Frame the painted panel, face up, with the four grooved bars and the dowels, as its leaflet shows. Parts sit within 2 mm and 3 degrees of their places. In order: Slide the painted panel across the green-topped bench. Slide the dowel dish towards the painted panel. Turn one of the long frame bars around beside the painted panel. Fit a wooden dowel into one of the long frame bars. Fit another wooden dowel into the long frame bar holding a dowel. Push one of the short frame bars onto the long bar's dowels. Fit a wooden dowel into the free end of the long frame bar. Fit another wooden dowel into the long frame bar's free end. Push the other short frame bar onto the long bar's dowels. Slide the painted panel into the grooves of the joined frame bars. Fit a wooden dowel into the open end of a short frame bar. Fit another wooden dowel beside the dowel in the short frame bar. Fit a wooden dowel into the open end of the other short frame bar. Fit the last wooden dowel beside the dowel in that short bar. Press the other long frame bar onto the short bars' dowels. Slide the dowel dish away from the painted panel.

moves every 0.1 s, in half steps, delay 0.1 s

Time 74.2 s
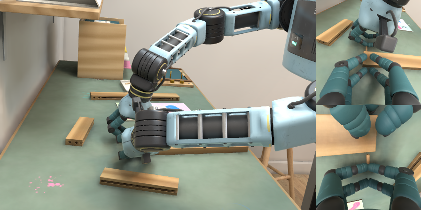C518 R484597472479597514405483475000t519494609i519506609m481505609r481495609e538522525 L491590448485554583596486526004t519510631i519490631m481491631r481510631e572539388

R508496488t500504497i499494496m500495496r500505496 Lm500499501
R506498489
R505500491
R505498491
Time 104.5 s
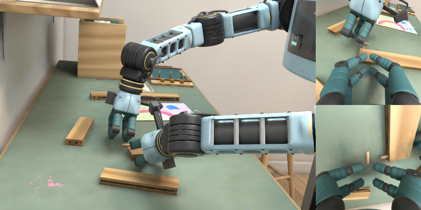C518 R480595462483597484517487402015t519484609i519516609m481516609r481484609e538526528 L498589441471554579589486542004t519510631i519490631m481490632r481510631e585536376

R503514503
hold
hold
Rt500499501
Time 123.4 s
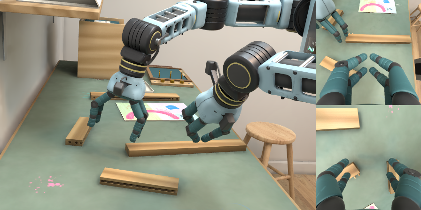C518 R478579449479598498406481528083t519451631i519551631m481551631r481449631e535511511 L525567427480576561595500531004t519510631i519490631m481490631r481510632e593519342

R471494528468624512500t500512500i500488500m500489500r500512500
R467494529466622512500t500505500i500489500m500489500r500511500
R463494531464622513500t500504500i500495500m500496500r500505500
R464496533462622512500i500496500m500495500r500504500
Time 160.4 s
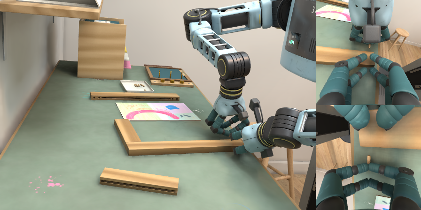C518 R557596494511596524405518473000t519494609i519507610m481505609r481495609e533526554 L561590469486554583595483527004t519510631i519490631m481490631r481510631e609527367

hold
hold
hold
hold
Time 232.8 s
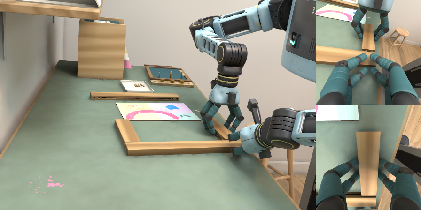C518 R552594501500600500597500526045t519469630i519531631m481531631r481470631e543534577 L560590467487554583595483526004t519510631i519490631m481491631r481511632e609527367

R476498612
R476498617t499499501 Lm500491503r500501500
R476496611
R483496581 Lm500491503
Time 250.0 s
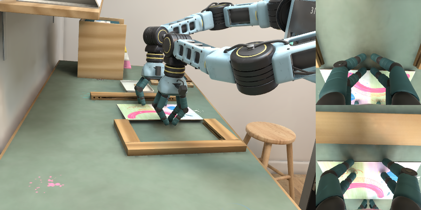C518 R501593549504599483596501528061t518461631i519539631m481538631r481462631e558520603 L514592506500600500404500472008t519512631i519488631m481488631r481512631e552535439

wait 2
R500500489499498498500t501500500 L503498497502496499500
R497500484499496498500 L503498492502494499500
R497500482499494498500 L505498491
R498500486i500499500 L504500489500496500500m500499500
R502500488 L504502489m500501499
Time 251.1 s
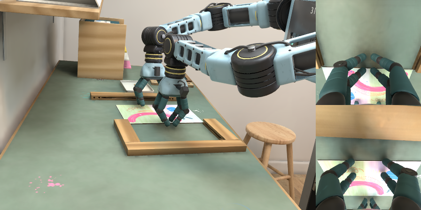C518 R501593546505598483595500531060t519462631i519538631m481538631r481462631e557520601 L514592504500600500405500469008t519512631i519488631m481487631r481512631e552535437

R501500491 L501498493
R502500490 L503500492
R506502489 L504500489
R511502485500502500500 L506500484500502500500
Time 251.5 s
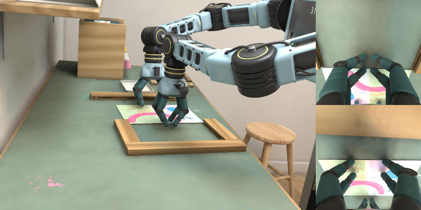C518 R500593545505598483595500531060t518462631i519538631m481538631r481462631e556521601 L514592503500600500405500469008t519512631i519488631m481488631r481512631e552535436

R516502482500504500500 L507500482500504500500
R515502485 L506500484
hold
R507502495499502498500t500501500 L503498497500502500500
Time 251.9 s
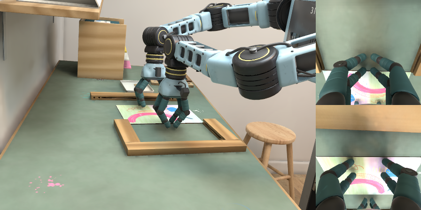C518 R502592543505599484596500530060t518461631i519538631m481538631r481462631e556521601 L515592501500600500404500470008t519512631i519488631m481488631r481512631e552535434

hold
hold
hold
R508500488 L505500487
R512498477t500502501 L509500476
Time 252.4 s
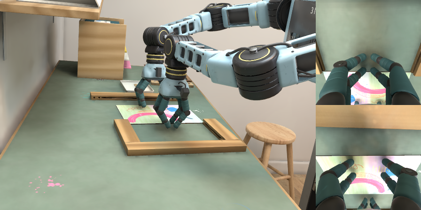C518 R502592543505598483596500529060t518461631i519538631m481538631r481462631e556521601 L515592500500600500404500471008t519512631i519488631m481488631r481512631e552535433

R516494465 L513500464
R517492458t500502500 L514498457
R517490449 L516498450
R518488445t500500499 L518498445
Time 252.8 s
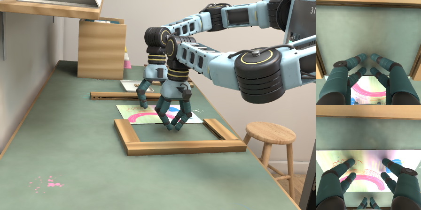C518 R503592540505598483596500529059t518463632i519538631m481538631r481462631e555521600 L516592497500600500404500471008t519512631i519488631m481488631r481512631e553536429

R519490438t500499500 L520500439
R520494435 L520500435
R519498433t500499500 L519500433
R519498438 L519500438
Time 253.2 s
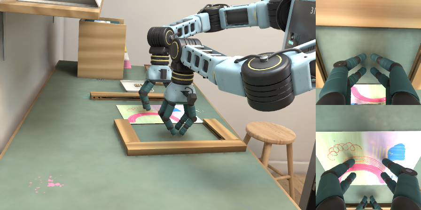C518 R506591531505598483596499529059t518463631i519538631m481538631r481462631e552522596 L518592489500600500404500471008t519512631i519488631m481488631r481512631e554537419

R513498455 L515500454
hold
hold
hold
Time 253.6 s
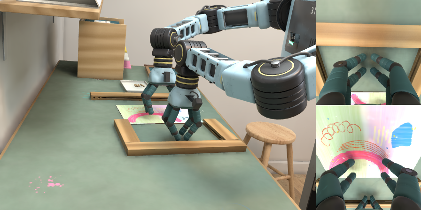C518 R508591522506598483596499529059t518462631i519538631m481538631r481462631e549523593 L521592480500600500404500471008t519512631i519488631m481488631r481512631e557537412

hold
R503504501 L502498495
R501506502 L504496489
L504480489
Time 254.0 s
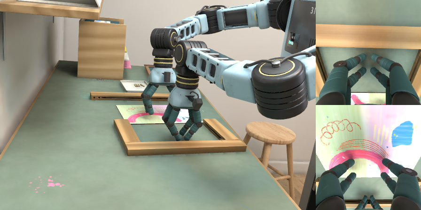C518 R508591522506598483596499529059t518462631i519538631m481538631r481462631e549523593 L521592479500600500404500471008t519512631i519488631m481488631r481512631e557537411

L504462489
R503500501 L508448477
R503500497 L512442462
R507500482 L517442447
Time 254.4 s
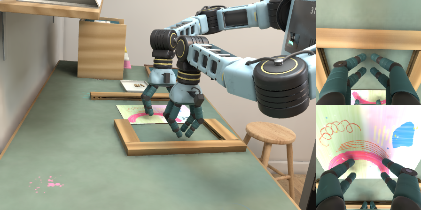C518 R508592522506598483596499529059t518462631i519538631m481538631r481462631e549524593 L521588477500600500404500471008t519512631i519488631m481488631r481512631e557536409

R513498464 L517446443
R516498452 L513462455
R518498445
R517498443 L504490489
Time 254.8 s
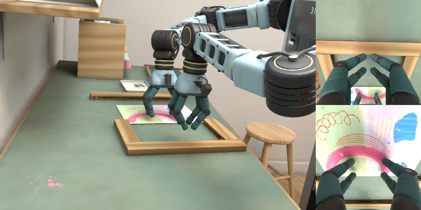C518 R509592518506598483596499529059t518462631i519538631m481538631r481462631e547524591 L524579469500600500404500471008t519512631i519488631m481488631r481512631e559532402

R516500445
R512500458
R510500472
R507498482
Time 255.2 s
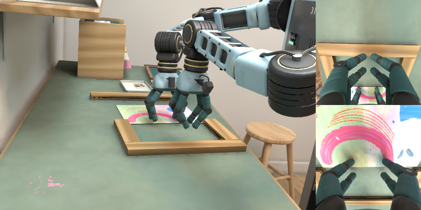C518 R512592510506598483596499529059t518462631i519538631m481538631r481462631e544526586 L524578468500600500404500471008t519512631i519488631m481488631r481512631e559532401

R505498487
R506498489
R504498489
hold
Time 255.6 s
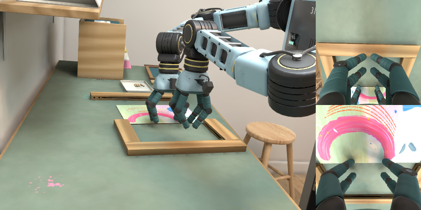C518 R512592507506598483596499529059t518462631i519538631m481538631r481462631e543526584 L524578468500600500404500471008t519512631i519488631m481488631r481512631e559532401

hold
hold
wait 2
R502500504
R499496509
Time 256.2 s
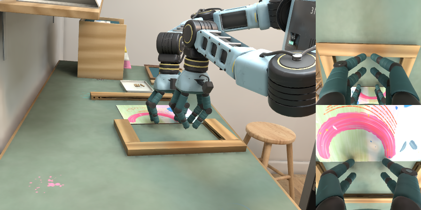C518 R512592506506598483596499529059t518462631i519538631m481538631r481462631e543526583 L524578468500600500404500471008t519512631i519488631m481488631r481512631e559532401

R499478513
R498456516
R497438514e500466515
R497434514e498466512
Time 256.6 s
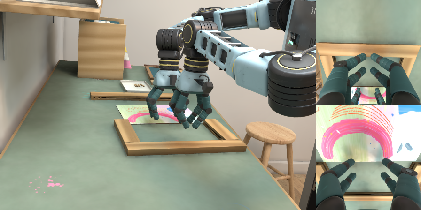C518 R512589508506598483596499529059t518462631i519538631m481538631r481462631e544525585 L524578468500600500404500471008t519512631i519488631m481488631r481512631e559532401

R498450510
R500470504
hold
hold
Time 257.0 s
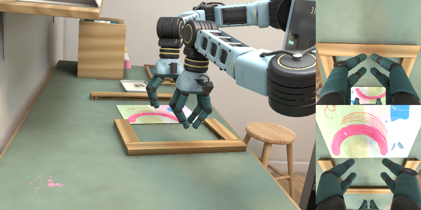C518 R511581510505598483596500529059t518462631i519538631m481538631r481462631e544521587 L524578468500600500404500471008t519512631i519488631m481488631r481512631e559532401

hold
hold
R493500534505500502500
R482502569509500505500 L501500506
R469506611513500505500 L492504536
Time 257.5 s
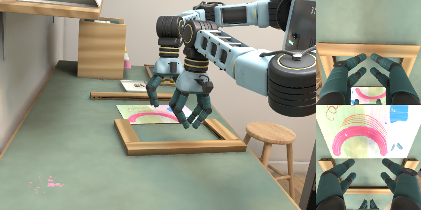C518 R511580512505599484596500529059t518462631i519538631m481538631r481462631e544520587 L524578468500600500404500471008t519512631i519488631m481488631r481512631e559532401

R463508638515500504500 L481508573
R460510650515500504500 L471514610
R459512648515500504500 L465518632
R464512631513500505500 L464520631
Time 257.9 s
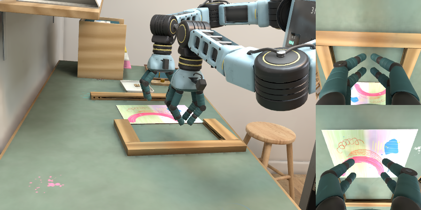C518 R505582533503600491596500529059t518462631i519538631m481538631r481462631e550519596 L521580479501600500404501471008t519512631i519488631m481488631r481512631e556532409

R469512611512500503500 L470522617
R478512586512500503500 L477522593
R483514566510500502500 L482522571
R489510541508500503500 L490516543
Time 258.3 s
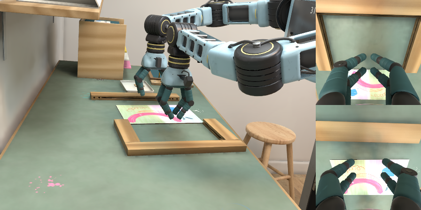C518 R500584550501600497596500529059t518462631i519538631m481538631r481462631e556517601 L516583497501600499404501471008t519512631i519488631m481488631r481512631e551532428

hold
L499502509
hold
hold
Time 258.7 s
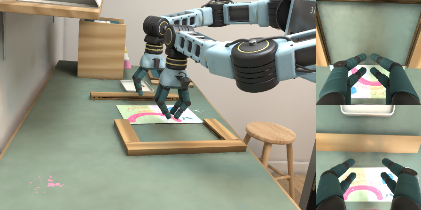C518 R498585554500600500596500529059t518462631i519538631m481538631r481462631e557517602 L514585502500600500404500471008t519512631i519488631m481488631r481512631e551532434

hold
hold
R504512500 L501506502
R507526501 L501512506
R508536503500502500500 L501518508
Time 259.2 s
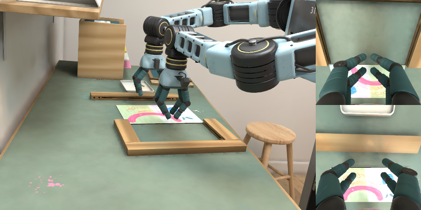C518 R499586554500600500596500529059t518462631i519538631m481538631r481462631e557517602 L514585502500600500404500471008t519512631i519488631m481488631r481512631e551532434

R505536502 L502520506
R502528504 L503522501
R500520504 L502522499
R499510509 L502520499
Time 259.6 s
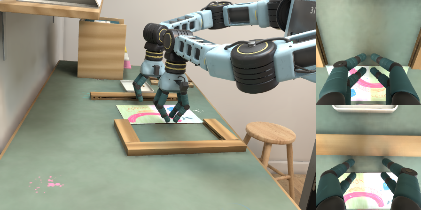C518 R499592555500600500596500528059t518462631i519538631m481538631r481462631e557519602 L514589503500600500404500471008t519512631i519488631m481488631r481512631e551533436

R498504510 L502518499
R499502509 L503516501
R500504504 L502516499
R503508501 L502514499
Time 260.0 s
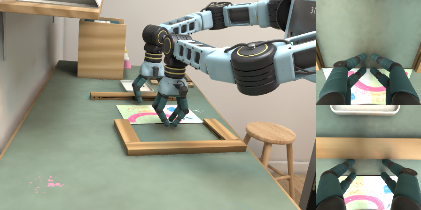C518 R499593557500600500596500528059t518462631i519538631m481538631r481462631e557520602 L514592503500600500404500471008t519512631i519488631m481488631r481512631e552534436

R502510499 L502514499
R503508497
L501504502
R506502493 L500502504
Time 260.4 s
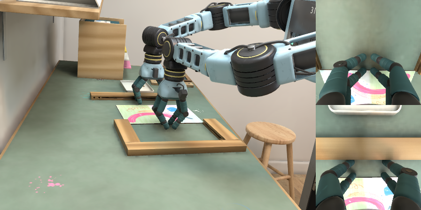C518 R498594557500600500596500528059t518462631i519538631m481538631r481462631e557520602 L514594503500600500404500471008t519512631i519488631m481488631r481512631e552535437

R505502491 L499502507
R505502491
L500502504
R502502495
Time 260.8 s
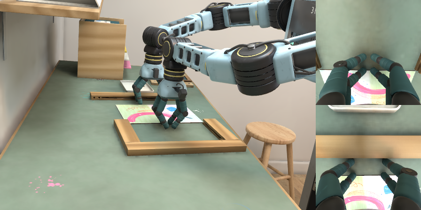C518 R499594556500600500596500528059t518462631i519538631m481538631r481462631e557520602 L514594504500600500404500471008t519512631i519488631m481488631r481512631e552535438

Lm500500501r500500501
R502502495500500500500
Lm500499501
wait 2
R501502497 L502498504
R502500499r500499501 L501494506
R501500502 L501490508
R501500502 L501488508
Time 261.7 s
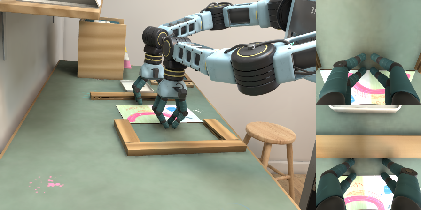C518 R499594556500600500596500528059t518462631i519538631m481538631r481463631e557520602 L514594504500600500404500471008t519512631i519488631m481488631r481512631e552534438

L501486508
R504500498500500500500 L502486504
hold
Rr500498500
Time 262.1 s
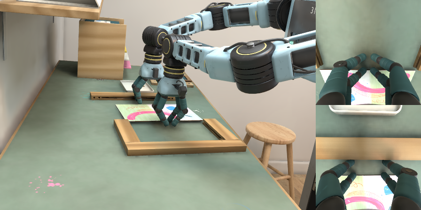C518 R498594557500600500596500529059t518462631i519538631m481538631r481462631e557520602 L514592505500600500404500471008t519512631i519488631m481488631r481512631e552534439

hold
Lm500498500
hold
hold
Lr500501499
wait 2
R501500493 L502498499m500499500
R502500490 L503498497
R502500488500498500500m500501499r500498499 L504498494
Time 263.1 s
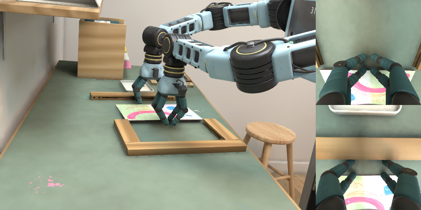C518 R499594557500600500596500529059t518462631i519538631m481538631r481462631e557520602 L514592505500600500404500471008t519512631i519488631m481488631r481512630e552533439

R503500488 L504498494r500500501
R503500488 L504498494
R503500488500500500500 L504498494
R503500488m500501500r500499500 L502498495
